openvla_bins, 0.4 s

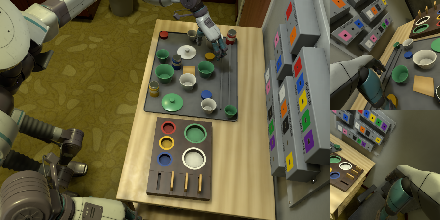R -131 277 702, 1 54 84, 99 10 -7, 119, tips 21 -14 152, 30 130 154, 6 130 155. L 206 -280 1315, 14 50 85, -68 -58 45, 109, tips 21 7 153, 34 -122 155, 9 -122 155. Base. Camera 1060, -1 -54 -84

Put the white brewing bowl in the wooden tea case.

128 128 128 128 128 128 255 128 128 128 128 128 128 128 128 128 151 71 168 121 100 117 233 128 128 128 128 128 128 128 128 128 128 128 128
